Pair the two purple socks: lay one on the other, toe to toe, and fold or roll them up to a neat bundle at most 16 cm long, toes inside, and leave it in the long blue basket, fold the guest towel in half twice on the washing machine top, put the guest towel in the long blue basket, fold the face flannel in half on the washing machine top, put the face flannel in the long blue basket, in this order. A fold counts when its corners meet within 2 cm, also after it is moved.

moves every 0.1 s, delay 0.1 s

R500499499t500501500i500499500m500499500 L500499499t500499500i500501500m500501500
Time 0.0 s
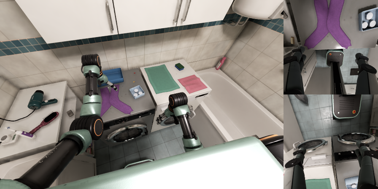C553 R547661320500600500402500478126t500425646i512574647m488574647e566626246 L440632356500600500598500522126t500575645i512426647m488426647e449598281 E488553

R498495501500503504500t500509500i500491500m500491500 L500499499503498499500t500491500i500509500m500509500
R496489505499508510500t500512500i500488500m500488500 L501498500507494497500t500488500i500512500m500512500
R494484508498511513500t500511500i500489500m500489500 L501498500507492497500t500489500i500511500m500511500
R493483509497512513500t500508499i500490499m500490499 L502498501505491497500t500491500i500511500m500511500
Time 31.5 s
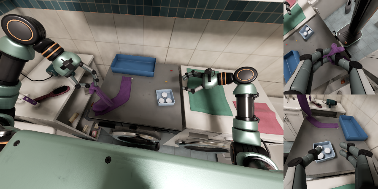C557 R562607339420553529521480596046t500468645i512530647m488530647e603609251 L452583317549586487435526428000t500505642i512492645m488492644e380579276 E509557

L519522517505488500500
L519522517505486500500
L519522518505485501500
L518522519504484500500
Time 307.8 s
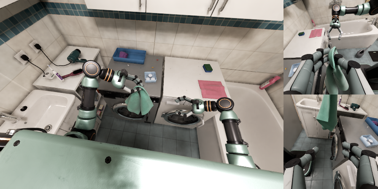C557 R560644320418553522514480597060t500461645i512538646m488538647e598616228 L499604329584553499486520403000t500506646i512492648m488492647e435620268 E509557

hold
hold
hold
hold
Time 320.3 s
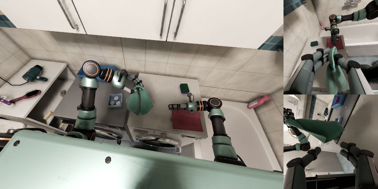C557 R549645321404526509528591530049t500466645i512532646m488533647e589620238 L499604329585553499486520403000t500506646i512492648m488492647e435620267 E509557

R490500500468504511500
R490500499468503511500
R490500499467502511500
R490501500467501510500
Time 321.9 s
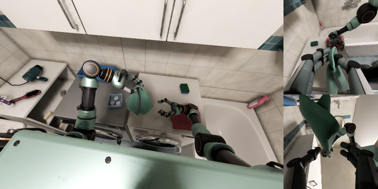C557 R532646321405469495507494400050t500466645i512532646m488533647e574616261 L499604329585553499486520403000t500506646i512491648m488492647e435620267 E509557

R497499499493498502500
hold
R500498498
hold
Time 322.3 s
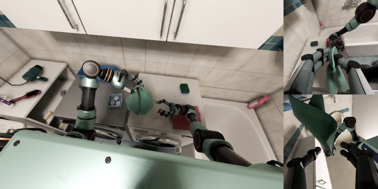C557 R531646321406466496511483402050t500466645i512532646m488533647e573614265 L499604329585553499486520403000t500506646i512491648m488492647e435620267 E509557

hold
R500499499
hold
hold
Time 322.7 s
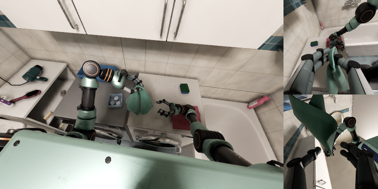C557 R531646321406466496511483402050t500466645i512532646m488533647e573614264 L499604329585553499486520403000t500506646i512492648m488492647e435620267 E509557

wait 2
R491498498
R481498498
R476497497
R476497497
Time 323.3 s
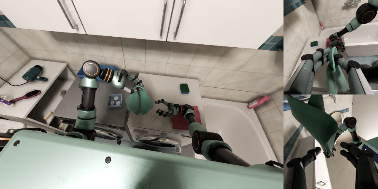C557 R527646321406466496511483402050t500466645i512532646m488533647e571615263 L499604329585553499486520403000t500506646i512491648m488492647e435620267 E509557

R477497497
R479498498
R487498498
hold
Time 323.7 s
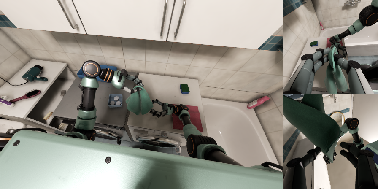C557 R518645320406466496511483402050t500466645i512532646m488533647e565618259 L499604329585553499486520403000t500506646i512491648m488492647e435620267 E509557

hold
Rt500504500i500496500m500496500
Ri500495500m500495500
Rt500505500
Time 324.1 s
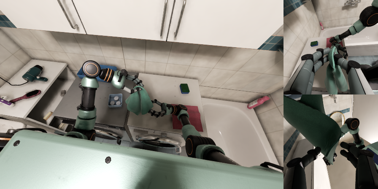C557 R516645320406466496511483402049t500466645i512532646m488532647e564618259 L499604329585553499486520403000t500506646i512491648m488492647e435620267 E509557

Rt500504500i500495500m500495500
Rt500505500i500495500m500495500
Rt500504500m500495500
Rt500504500i500495500m500495500
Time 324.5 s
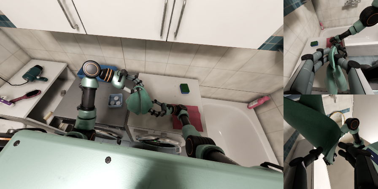C557 R517645320406466496511483402037t500472645i512526646m488526647e565618259 L499604329585553499486520403000t500506646i512491648m488492647e435620267 E509557

Rt500504500i500496500m500495500
Rt500504500i500496500m500495500
Rt500504500i500496500m500495500
Rt500504500i500496500m500495500
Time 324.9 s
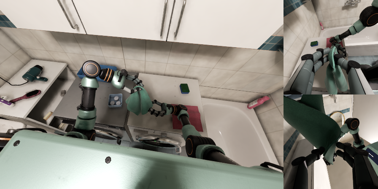C557 R517645320406466496511483402027t500477645i512521646m488521647e565618259 L499604329585553499486520403000t500506646i512491648m488492647e435620267 E509557

Rt500504500i500496500m500495500
Rt500504500i500496500m500495500
Rt500504500i500496500m500495500
Rt500504500i500496500m500495500
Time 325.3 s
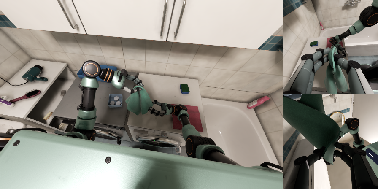C557 R517645320406466496511483402018t500481645i512517646m488515647e565618259 L499604329585553499486520403000t500506646i512492648m488492647e435620267 E509557

Rt500504500i500496500m500495500
Rt500504500i500496500m500495500
Rt500504500i500495500m500495500
Rt500504500i500495500m500495500
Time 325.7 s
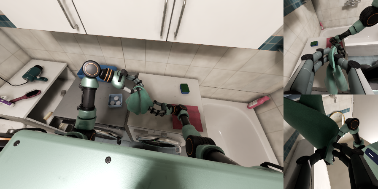C557 R517645320406466496511483402008t500486645i512513646m488510647e565618259 L499604329585553499486520403000t500506646i512491648m488492647e435620267 E509557

Rt500504500i500495500m500495500
Rt500504500i500495500m500494500
Rt500505500i500495500m500494499
Rt500506500i500494500m500494499
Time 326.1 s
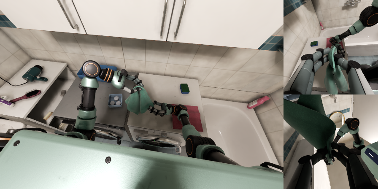C557 R517645320406466496511483402001t500489646i512508647m488506648e565618259 L499604329585553499486520403000t500506646i512491648m488492647e435620267 E509557

Rt500501499i500493499
Rt500507497i500494497m500492497
Rt500519491i500485493m500483492
Rt500529484i500479488m500476487
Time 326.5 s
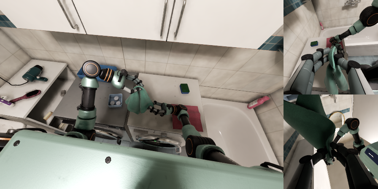C557 R517645320406466496511483402000t500488647i512506648m488505648e565618259 L499604329585553499486520403000t500506646i512491648m488492647e435620267 E509557

Rt500532481i500476487m500474485
Ri500477487
hold
hold
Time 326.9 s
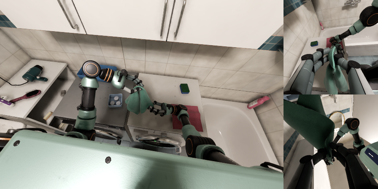C557 R517645320406466496511483402000t500490646i512504647m488505648e565618259 L499604329585553499486520403000t500506646i512491648m488492647e435620267 E509557

hold
hold
R500499497
hold
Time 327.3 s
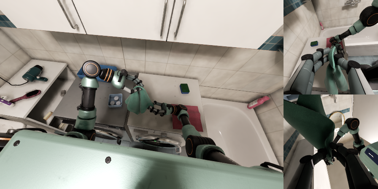C557 R517645320406466496511483402000t500490646i512504647m488505648e565618259 L499604329585553499486520403000t500506646i512491648m488492647e435620267 E509557

hold
hold
hold
hold
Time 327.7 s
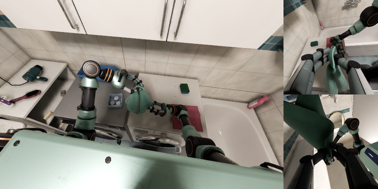C557 R516645320406466496511483402000t500490646i512504647m488505648e564618258 L499604329585553499486520403000t500506646i512491648m488492647e435620267 E509557

hold
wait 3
R500498499502500500500
R501493499508502498500
R502486500515503497500 L499499499
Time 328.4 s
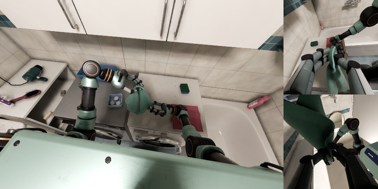C557 R517645320406466495511484402000t500490646i512504647m488505648e564618258 L499604329585553499486520403000t500506646i512491648m488492647e435620267 E509557

R503483499519504497500
R503482500520504497500 L498499499
R503483500519504497500
R503483500519503497500 L499499499
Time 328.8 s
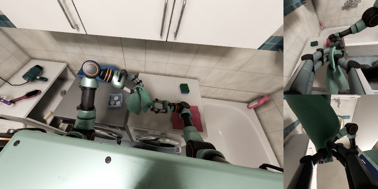C557 R517639320404472492505509401000t500491646i512504647m488505648e565620254 L499604329585553499486520403000t500506646i512491648m488492647e434620267 E509557

R503484500519503497500 L499499499
R503483500519503497500 L499499499
R503483499519503498500 L499499499
R502484499519503498500 L499499499
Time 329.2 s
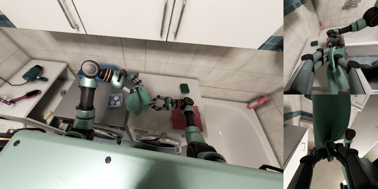C557 R519632321403479490502536407000t500491646i512504647m488505648e565621251 L498604329585553499486520403000t500506646i512491648m488492647e433620267 E509557

R502484500519502497500 L498499499
R503483500519502497500
R503483500519502498500 L499499499
R502483499519502498500 L499499499
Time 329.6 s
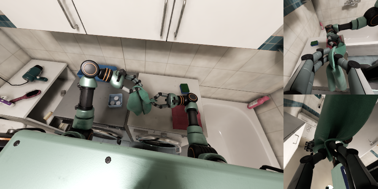C557 R520626321402486489501561420000t500491646i512504647m488505648e566621250 L498604329585553499486520403000t500506646i512491648m488492647e432620268 E509557

R502483499519502497500
R503483500520502497500 L499499498
R503483500520502498500 L498499498
R503483500519501498500t500529482 L498499499
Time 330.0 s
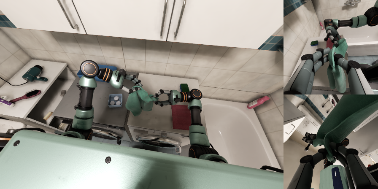C557 R521619321401493488501581441000t500491646i512504647m488505648e567621249 L497604329585553499486520403000t500506646i512491648m488492647e432620268 E509557

R502484499519501497500
R502483499520501497500 L499499499
R503483499519501498500
R503483500519500498500 L499499499
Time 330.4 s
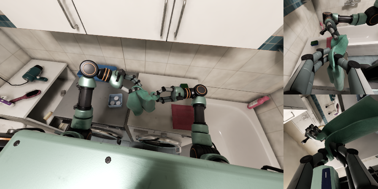C557 R522613322401500489504594466000t500491646i512504647m488505648e568621249 L497604329585553499486520403000t500506646i512491648m488492647e431620268 E509557

R502483500520500497500 L499499499
R502483499520500497500 L498499499
R503484499519500497500
R503484499519500497500
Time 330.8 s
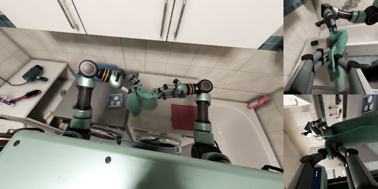C557 R523606322401507491508600495000t500491646i512504647m488505648e570621251 L496604329585553499486520403000t500506646i512491648m488492647e430619268 E509557

R502484499519500497500 L499499499
R502484499519500498500 L498499499t500472482i500524487m500524487
R502483500519499497500 Lt500485490i500513493m500512493
R502483500519499497500 Lt500510499i500490499m500490499
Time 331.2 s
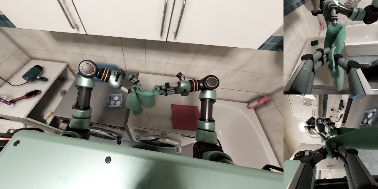C557 R524599322401514494512597523000t500491646i512504647m488504648e572620252 L496604329585553499486520403000t500506646i512491648m488492647e429619268 E509557

R503483499519499497500 Lt500525500i500479499m500475499
R503484499519499497500 Lt500529501i500475500m500471500
R503483499519499497500 Lt500525501i500477500m500477500
R502483499519499497500 Lt500512500i500487500m500489500
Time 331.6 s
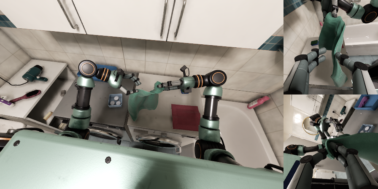C557 R525593323402520497516586549000t500491646i512504647m488504648e574619255 L496604329585553499486520403033t500525646i512476647m488474647e428619268 E509557

R502483499520499496500 Li500494500m500497500
R502484499519498496500 L499500499500500499500
R502484499519498496500 L491503499498501495500
R502483500519498496500 L482507500496501490500
